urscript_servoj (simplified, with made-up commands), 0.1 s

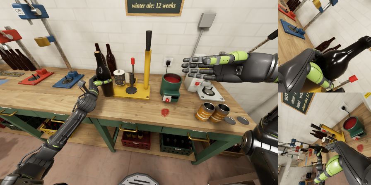R joints 56 33 3 130 -91 91 -61, 372 -108 407, -6 100 -4, 91 4 -41, 96, tips 15 -12 123, 21 106 124, 4 106 125, -13 107 122, -28 104 102. L joints 15 39 -13 118 -14 -46 142, 586 299 189, 89 -47 0, -47 -89 1, 80, tips 12 6 124, 19 -89 125, 3 -89 125, -13 -91 121, -29 -91 108. Torso joints 417. Camera 108 13 513, 74 10 -67, 13 -99 0
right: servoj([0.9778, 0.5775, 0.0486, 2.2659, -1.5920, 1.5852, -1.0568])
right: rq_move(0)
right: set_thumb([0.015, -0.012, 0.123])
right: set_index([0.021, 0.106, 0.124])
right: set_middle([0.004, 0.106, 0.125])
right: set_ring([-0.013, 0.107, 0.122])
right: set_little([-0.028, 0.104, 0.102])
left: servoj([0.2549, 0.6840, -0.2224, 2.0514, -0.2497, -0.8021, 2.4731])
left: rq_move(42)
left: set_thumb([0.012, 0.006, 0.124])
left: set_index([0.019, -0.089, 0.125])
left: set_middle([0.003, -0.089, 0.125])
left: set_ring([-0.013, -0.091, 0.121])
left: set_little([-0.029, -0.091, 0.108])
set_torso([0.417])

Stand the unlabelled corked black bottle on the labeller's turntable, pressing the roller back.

right: servoj([0.9766, 0.5782, 0.0516, 2.2698, -1.5903, 1.5852, -1.0546])
left: servoj([0.3070, 0.4613, -0.2987, 2.0822, -0.5064, -1.0148, 2.4297])
left: rq_move(81)
left: set_thumb([0.018, -0.040, 0.124])
left: set_index([0.020, -0.063, 0.123])
left: set_middle([0.004, -0.075, 0.123])
left: set_ring([-0.012, -0.082, 0.121])
left: set_little([-0.028, -0.086, 0.109])
